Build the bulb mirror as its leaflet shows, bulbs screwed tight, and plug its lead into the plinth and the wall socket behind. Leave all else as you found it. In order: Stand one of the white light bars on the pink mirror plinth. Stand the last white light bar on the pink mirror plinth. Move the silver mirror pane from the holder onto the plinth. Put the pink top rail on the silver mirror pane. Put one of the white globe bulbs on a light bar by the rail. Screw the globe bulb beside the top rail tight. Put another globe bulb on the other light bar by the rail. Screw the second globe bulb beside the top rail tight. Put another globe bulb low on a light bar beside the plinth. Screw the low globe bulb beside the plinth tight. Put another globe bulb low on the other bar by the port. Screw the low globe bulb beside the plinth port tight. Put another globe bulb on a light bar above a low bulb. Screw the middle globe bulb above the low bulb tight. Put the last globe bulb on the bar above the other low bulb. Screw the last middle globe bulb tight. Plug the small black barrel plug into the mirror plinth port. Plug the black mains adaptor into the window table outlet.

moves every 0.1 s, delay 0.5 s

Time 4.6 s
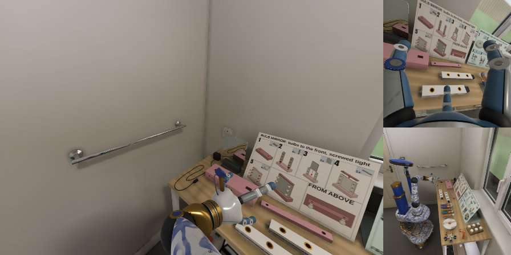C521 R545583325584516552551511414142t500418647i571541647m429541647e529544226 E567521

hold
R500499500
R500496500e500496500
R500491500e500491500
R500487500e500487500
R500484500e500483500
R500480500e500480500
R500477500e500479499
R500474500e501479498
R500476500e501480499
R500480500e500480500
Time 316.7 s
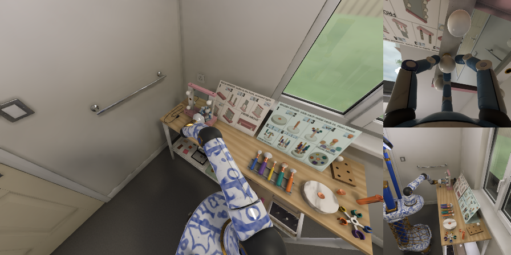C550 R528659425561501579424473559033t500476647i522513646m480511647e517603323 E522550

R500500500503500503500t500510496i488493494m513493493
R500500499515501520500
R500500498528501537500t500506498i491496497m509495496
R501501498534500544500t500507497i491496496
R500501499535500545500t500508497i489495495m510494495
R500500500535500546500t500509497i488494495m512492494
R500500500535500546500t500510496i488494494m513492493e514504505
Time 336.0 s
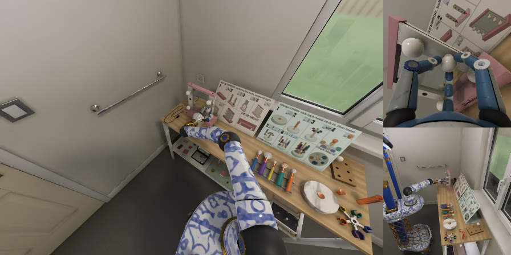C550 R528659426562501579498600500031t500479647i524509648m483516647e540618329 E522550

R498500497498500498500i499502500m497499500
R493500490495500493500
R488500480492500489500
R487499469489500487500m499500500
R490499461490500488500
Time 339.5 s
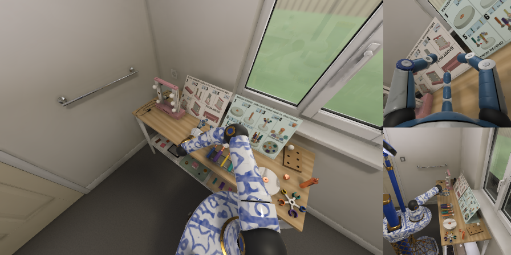C550 R525659393562501579519597484046t500470646i527516647m473516646e541604329 E522550

hold
hold
R505499498495499495500e498490499
R509499496489498490500e496476496
R513498495483497486500e492466493
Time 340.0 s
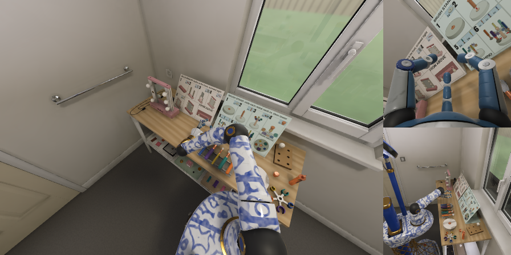C550 R525659393562501579519597484046t500470646i527516647m473516646e544604328 E522550

R516497494479496482500e490460490
R520496491476496480500e497461489
R524496490474495478500
R525495489474493478500
R527494488474492477500
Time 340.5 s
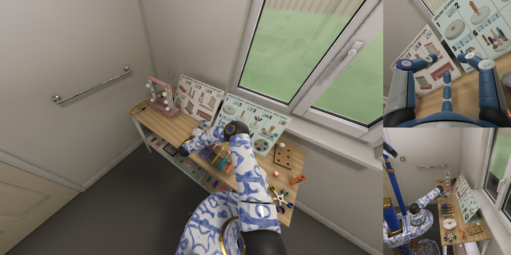C550 R527659392560503580529592474046t500470646i527516647m473516646e543599328 E522550

R527494487474491477500
R528494487474490478500
R530494486474488479500
R530494485475487479500
R531493485475486479500
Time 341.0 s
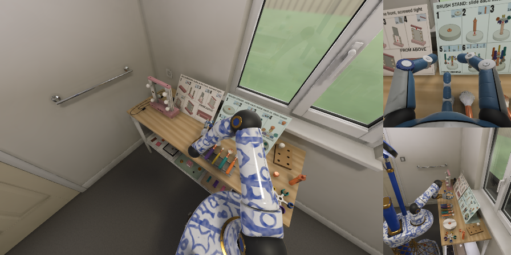C550 R539657386554518582566552445046t500470646i527516647m473516646e544579321 E522550

R532493485475485480500
R532493485476483481500
R533493484476482481500
R534493484477480481500
R534493485477479482500
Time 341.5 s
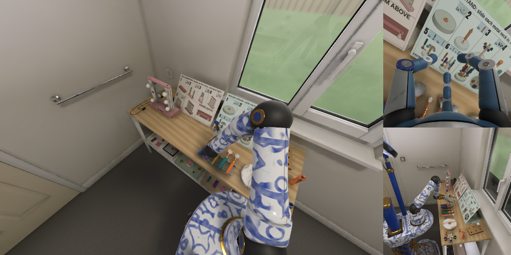C550 R555655379547536581588492453046t500470646i527516647m473516646e551560309 E522550

R535494485478478483500
R535494486479477484500
R536494486479476484500
R536494486480475485500
R537495486481474486500
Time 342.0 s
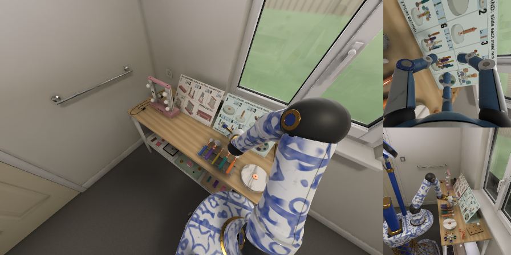C550 R573652370537555575584446499046t500470646i527516647m473516646e557544291 E522550

R537496487482473487500
R536496488483472487500
R538496489484470488500
R537497490485470489500e547515477
R538497491487470489500e541517482
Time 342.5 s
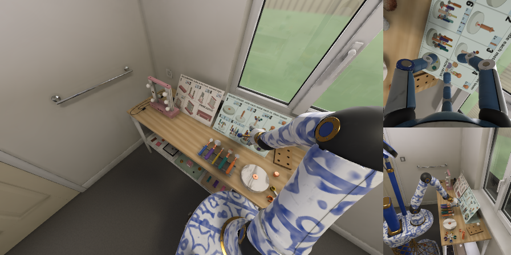C550 R591649362526572565556434551046t500470646i527516647m473516646e561537277 E522550

R537498493488468490500e540520485
R538500493489468490500e538523489
R537501494491467489500
R536502496492467488500
R535503498492468489500
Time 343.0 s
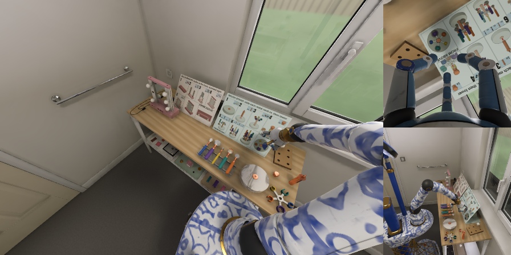C550 R613647354512587548495452588046t500470646i527516647m473516646e582541265 E522550

R535503499492467490500
R534504501492466493500
R533506504491467494500
R532513510490469495500
R527520516491473497500
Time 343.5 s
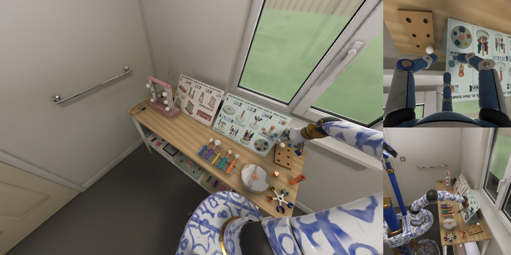C550 R631647351505593537440473575046t500470646i527516647m473516646e602553260 E522550

R517531523493484497500
R508540528496495496500
R503538528498500495500
R503533525499501495500
R502526520499501496500
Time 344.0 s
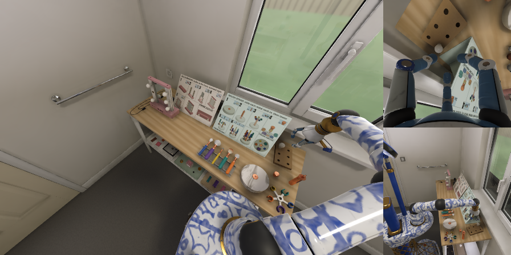C550 R650651352497598522404491526046t500470646i527516647m473516646e615573268 E522550

R501520516499500497500
R501511509
R500503504
hold
hold
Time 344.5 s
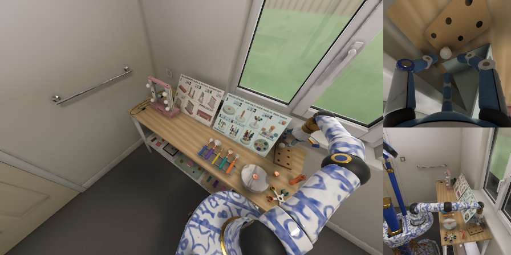C550 R656671365500599512401498513046t500470646i527516647m473516646e614593288 E522550

hold
hold
R499507500500501500500
R499514499499502501500
R499518499
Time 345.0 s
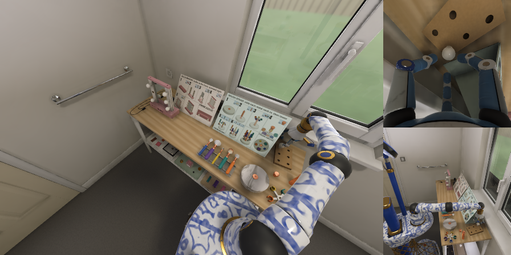C550 R656675368502599512401500513046t500470646i527516647m473516646e612599294 E522550

R500518500
R500514500
R500510500
hold
R500501500
hold
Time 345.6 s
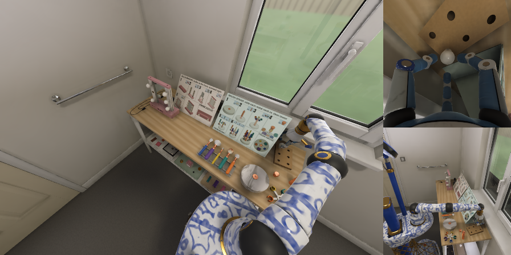C550 R656681368501599511401499515046t500470646i527516647m473516646e612602295 E522550

hold
Rt500504500i496497500m504498500
R500501500
Rt500504500i496497500m504498500
Rt500504500i496498500m504498500
Rt500504500i496498500m504498500
Rt500504500i496498500m504497500
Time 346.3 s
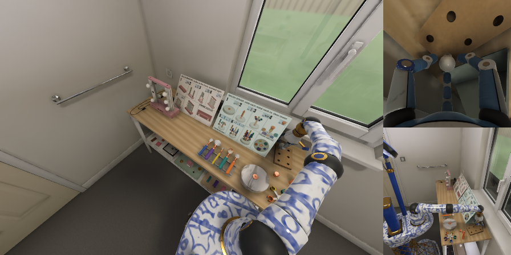C550 R656685368501599511401499515046t500470646i527516647m473516646e612605295 E522550

Rt500504500i496498500m504497500
Rt500501499i497499499m502498499
Rt500505497i492496496m507496496
R500499499t500509496i487493494m512493494
R500494499t500511496i487492493m514493493
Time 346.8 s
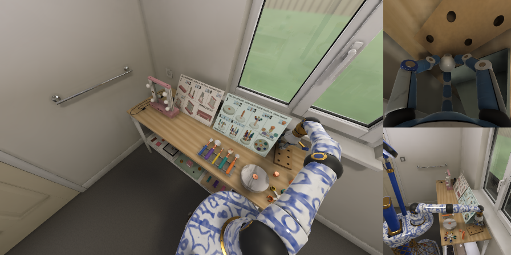C550 R656686368501599511401499515033t500476646i521512647m479513646e612605295 E522550

R500487500t500510496m513493494
R500480500
R500475500
R500475500
R500479500e500493498
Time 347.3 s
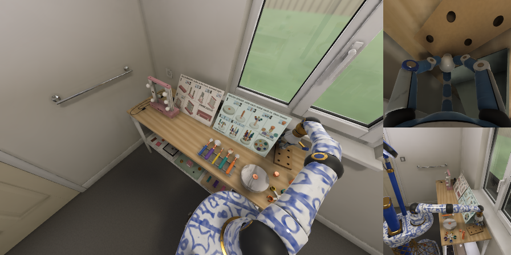C550 R656685368501599511401499515028t500478646i519511646m481511646e612605295 E522550

R499488500
hold
hold
hold
R499494489
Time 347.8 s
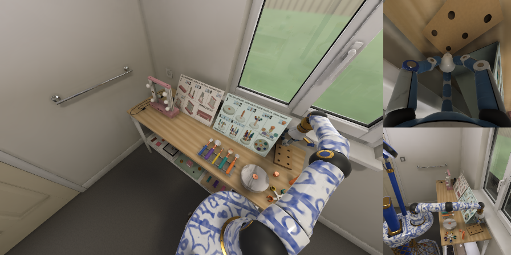C550 R656674368501599511401500515028t500478646i519511646m481511646e611599294 E522550

R496486477
R494479466
R492475459
R489471454
R483469453501499501500e498458449
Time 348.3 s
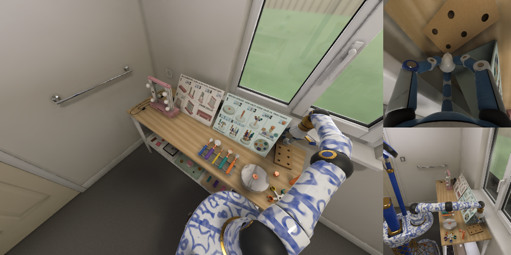C550 R656671367501599511401499515028t500478646i519511646m481511646e612598294 E522550

R468471463503497501500
R453477477506495502500
R444489496507494503500
R441499509508494503500
R440506517509495504500
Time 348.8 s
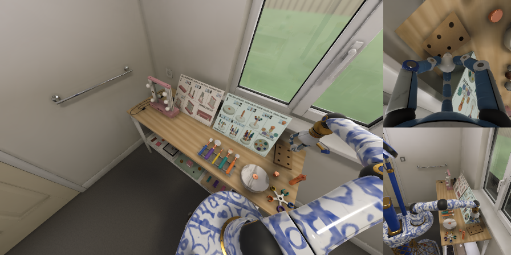C550 R651659347502599512401500515028t500478646i519511646m481511646e615576273 E522550

R441509521510496505500
R442511525512497505500
R443512526513498505500
R445512527514500506500
R446513528515502506500
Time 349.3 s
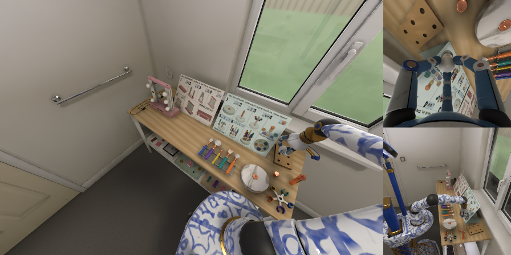C550 R627652341499597523400498506028t500478646i519511646m481511646e608558255 E522550

R452513525514504504500
R457512522513505503500
R461511519513506502500e436481551
R471509515514509498500e433489547
R481508513514511494500e442498540
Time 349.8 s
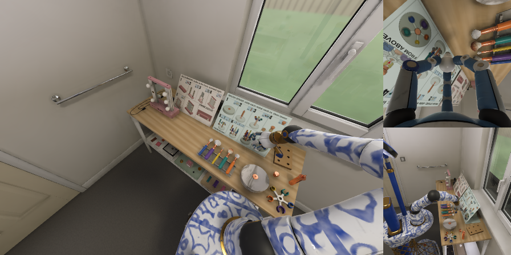C550 R596658355491590543401489501028t500478646i519511646m481511646e603555262 E522550

R485509511514512492500e453507537
R487511508514513490500e456515537
R495511500516516482500e448523541
R502507491517517473500
R506499485516514467500
